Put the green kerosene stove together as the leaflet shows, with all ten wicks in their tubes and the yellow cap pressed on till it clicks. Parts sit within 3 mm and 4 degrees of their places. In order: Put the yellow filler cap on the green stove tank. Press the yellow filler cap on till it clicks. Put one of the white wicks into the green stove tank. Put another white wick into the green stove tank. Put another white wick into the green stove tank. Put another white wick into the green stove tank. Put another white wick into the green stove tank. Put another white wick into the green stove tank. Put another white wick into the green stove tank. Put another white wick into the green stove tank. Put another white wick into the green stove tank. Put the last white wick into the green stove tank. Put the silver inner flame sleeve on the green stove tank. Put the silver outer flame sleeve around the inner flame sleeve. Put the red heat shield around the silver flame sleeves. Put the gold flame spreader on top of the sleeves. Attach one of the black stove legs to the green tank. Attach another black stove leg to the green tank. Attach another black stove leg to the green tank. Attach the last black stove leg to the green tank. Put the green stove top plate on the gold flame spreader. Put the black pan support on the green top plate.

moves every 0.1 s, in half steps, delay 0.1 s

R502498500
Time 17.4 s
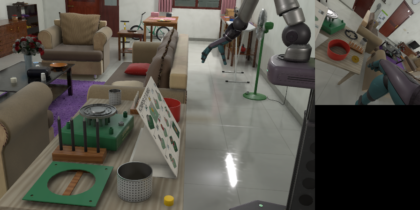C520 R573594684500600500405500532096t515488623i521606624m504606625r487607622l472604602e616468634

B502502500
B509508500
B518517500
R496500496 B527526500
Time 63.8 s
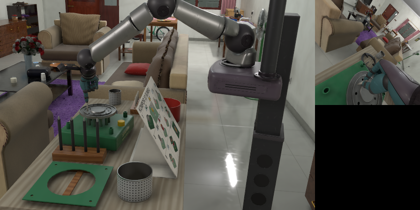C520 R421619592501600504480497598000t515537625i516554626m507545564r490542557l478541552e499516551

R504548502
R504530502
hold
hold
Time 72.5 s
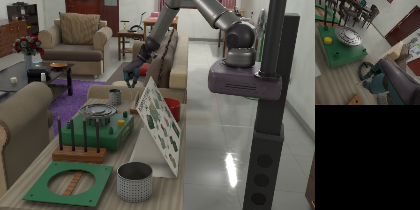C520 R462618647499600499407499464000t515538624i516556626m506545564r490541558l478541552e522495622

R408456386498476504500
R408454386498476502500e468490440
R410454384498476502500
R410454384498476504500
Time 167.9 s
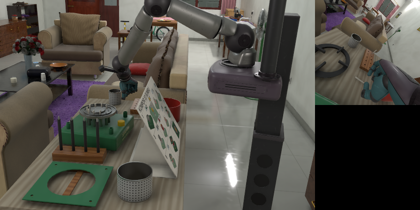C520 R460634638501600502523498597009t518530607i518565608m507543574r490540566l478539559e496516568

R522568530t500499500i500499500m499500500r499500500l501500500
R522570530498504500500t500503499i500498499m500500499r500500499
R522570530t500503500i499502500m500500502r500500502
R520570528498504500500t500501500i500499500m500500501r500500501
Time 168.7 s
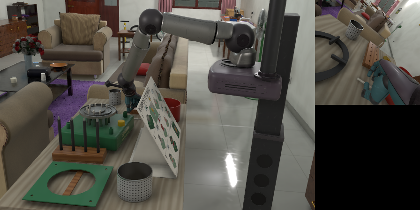C520 R466656647501600500526500597008t517530606i518563608m506543574r490540566l479539560e491533576

hold
R502508502500500502500
hold
hold
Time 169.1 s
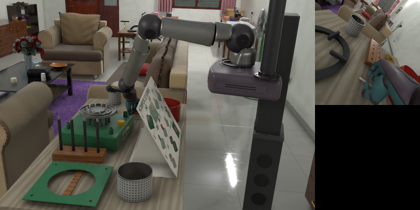C520 R466661648500600500526500597007t517531607i518563608m506543574r490540566l479539560e490537577

R502498500
R502498500
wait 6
R502498502
hold
hold
R502510502
R502520500
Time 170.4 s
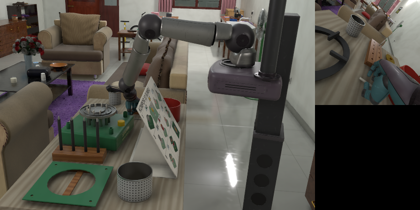C520 R466661648500600500526500597007t517531607i518563608m506543574r490540566l479539560e490537577

R502528500498502500500
R502526500
R504518500
R502508500500500500500
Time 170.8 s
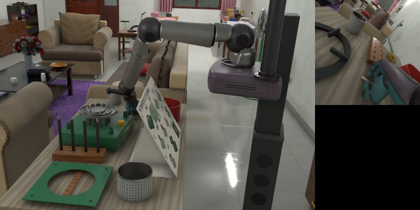C520 R466665648500600500527500596007t517531607i518563608m506543574r490540566l479539560e490540578

hold
R502502500
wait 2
Rt500505500i500496501
hold
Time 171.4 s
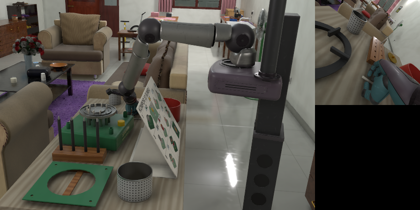C520 R466665648500600500527500596007t517531607i518563607m506543574r490540566l479539560e490541578

Ri500495500
Rt500502500i500495500
Ri500495500
Rt500497500i500495501
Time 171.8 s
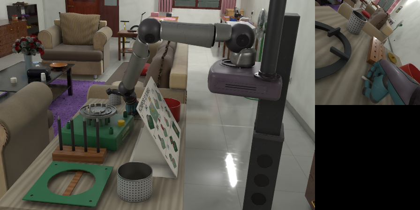C520 R466665648500600500527500596000t517536607i518557608m506543574r490540566l479539560e490541578

Ri500495500
Rt500498500i500498500
Rt500503499i500499499m500501500r500500499l500500499
Rt501506498i501498498m500500497r500500497l500500497
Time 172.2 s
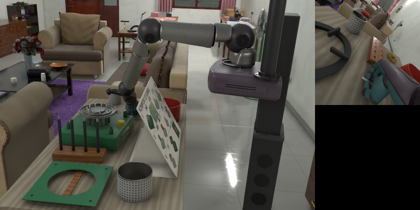C520 R466665648500600500527500596000t517533607i519553608m506543574r490540566l479539560e490541578

Rl501500497
Rm500500497r500500497
Rm500500497r500500497l501501498
Ri500497499m500500497l500500498
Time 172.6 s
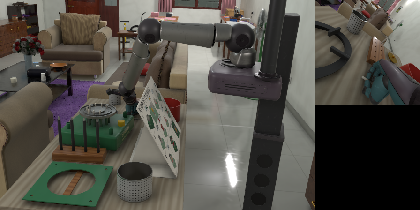C520 R466665648500600500527500596000t518536606i520554607m506543570r490540563l479539557e490541578

Rm500500497r500500497l500500498
Rm500500497r500500497l500500498
hold
hold
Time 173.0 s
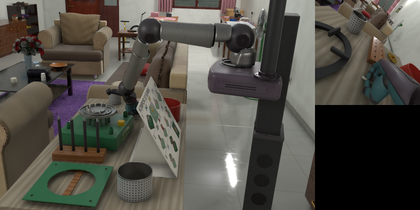C520 R466665648500600500527500596000t518536606i519553607m506543566r490540559l479540554e490541578

R504494500m500501498r500501499l500501499
R504486500
R504480500
R502474502i501496498r500501499l500501499
